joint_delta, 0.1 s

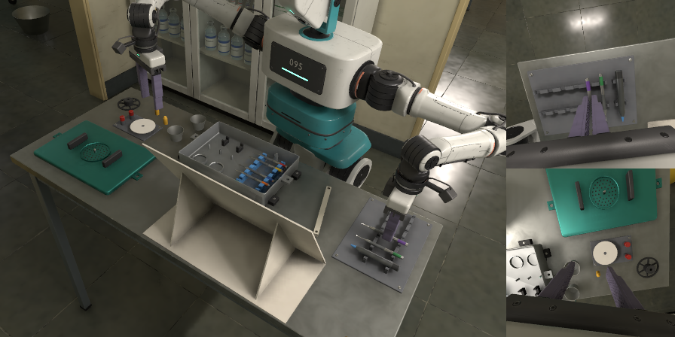R joints 131 51 -120 97 -65 91 -134, 456 -293 986, 0 0 -100, -12 -99 0, 70. L joints 88 99 -77 118 -85 99 -59, 307 468 896, 0 0 -100, 98 19 0, 6. Torso joints 276. Base. Camera 1078 686 1714, -56 -50 -66, -70 72 5

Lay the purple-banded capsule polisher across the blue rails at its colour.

R500500500500500500500500 L526450554503538572560494 B500500500
